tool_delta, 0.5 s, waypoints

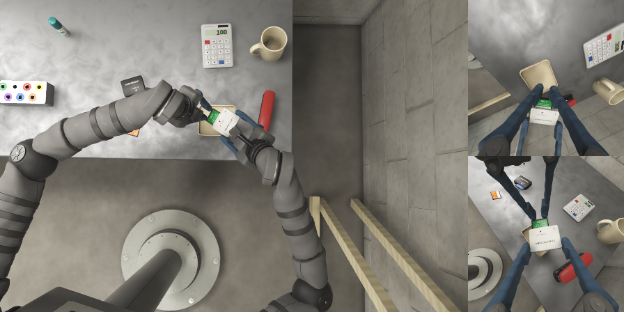R 1 970 163, -40 76 51, 53 -26 81, 68. L -87 979 213, 28 95 13, 52 -26 81, 13. Camera 1102, 0 100 8, 100 0 0

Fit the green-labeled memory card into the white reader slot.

R500500500500500500490 L484500502500500500500
